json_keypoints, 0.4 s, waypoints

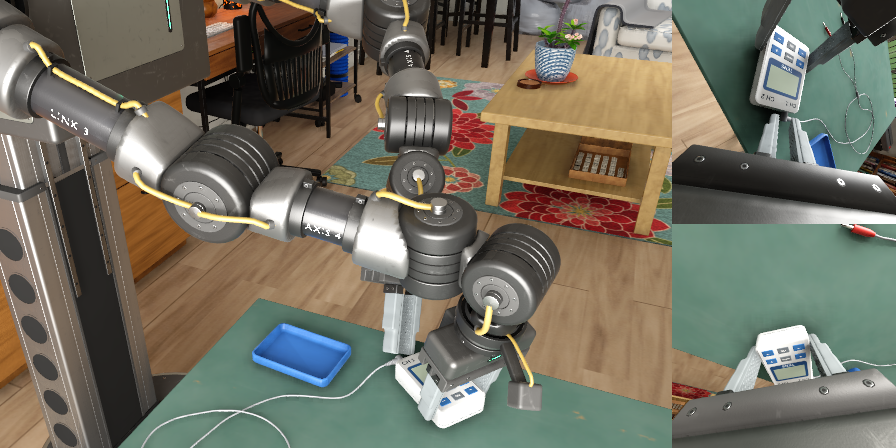R 671 -174 821, -21 16 -96, -61 -79 0, 64. L 586 -121 828, 14 -60 -79, -56 -71 43, 16. Camera 767 -719 1343, -36 80 -48, 91 41 0
{"right": {"points": [696.6, -193.4, 936.4, 696.6, -140.3, 820.8, 645.1, -207.2, 820.9]}, "left": {"points": [568.9, -49.4, 923.1, 575.6, -133.6, 836.1, 595.6, -108.3, 820.5]}}

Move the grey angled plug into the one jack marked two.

{"right": {"points": [696.6, -193.6, 936.1, 693.5, -144.1, 820.6, 647.9, -203.4, 820.6]}, "left": {"points": [570.4, -53.5, 916.1, 577.3, -137.7, 829.0, 597.3, -112.3, 813.4]}}
